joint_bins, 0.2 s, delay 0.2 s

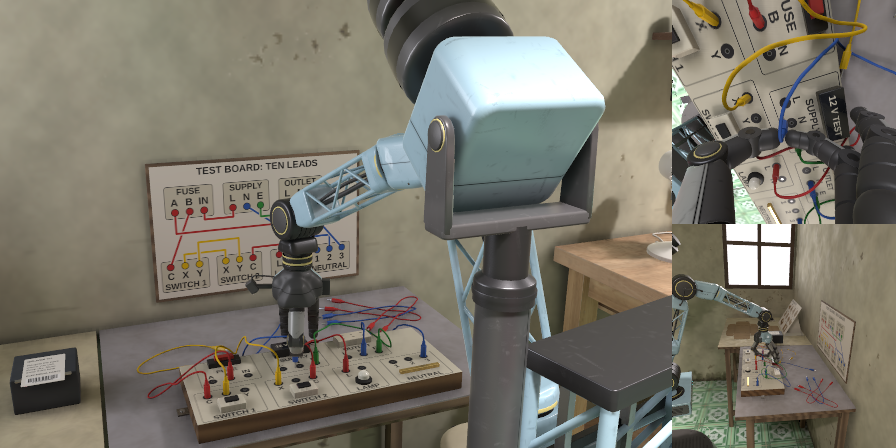R joints 2 11 8 107 0 62 38, 616 62 905, -1 3 -100, 85 -52 -2, 4, tips 0 -16 159, 30 95 176, 0 12 161, -30 95 176. Torso joints 239. Camera -469 645 1519, 82 -51 -27, -53 -85 0

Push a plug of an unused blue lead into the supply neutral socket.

129 129 127 126 127 130 126 0 128 128 128 128 128 128 128 128 128 128 128 128 128
